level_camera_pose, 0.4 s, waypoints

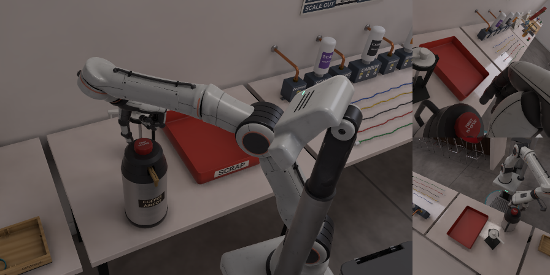R -137 836 930, 1 100 -2, 72 1 69, 44, tips 21 21 177, 21 111 178, 9 62 106, -14 57 94, -30 55 85. Base. Camera 1986, 5 67 74, 100 -7 0
R466709483501600498572501569044t500500500i500500500m500500500r500500500l500500500 B500500500

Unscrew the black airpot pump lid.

R465719482501600498572501569034t500508500i500491500
